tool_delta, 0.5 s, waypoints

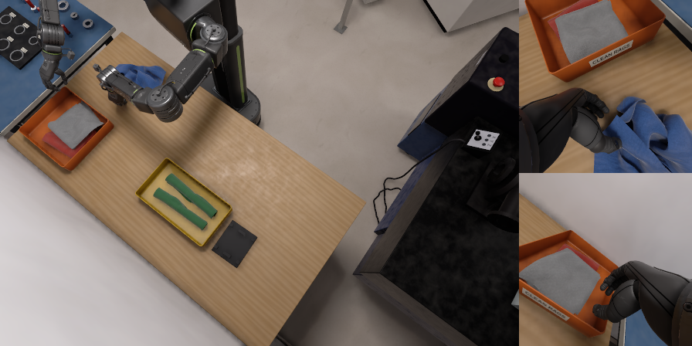R -792 1133 700, 2 99 -13, -62 -9 -78, 24, tips 12 21 104, 17 58 105, 3 58 105, -11 58 102, -23 60 91. L -592 1222 726, 8 76 64, 48 -59 65, 45, tips 13 -11 105, 18 -68 105, 3 -68 105, -11 -69 102, -23 -70 92. Base. Camera 2095, 0 96 28, 100 0 0

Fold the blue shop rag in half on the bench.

R500500500500500500501t500500500i500501500m500500500r500500500 L499512511500500500501t500500500i500500500m500500500r500501500l500500500 B500500500
